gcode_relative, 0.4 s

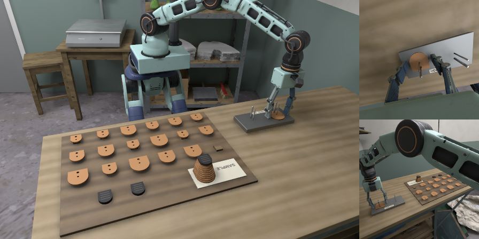R 594 347 861, 0 0 -100, 0 -100 0, 75. Base. Camera 1287 -323 1407, -78 29 -56, 33 94 2

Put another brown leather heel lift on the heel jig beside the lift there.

G91 G1 X-0.2 Y-0.1 Z18.5
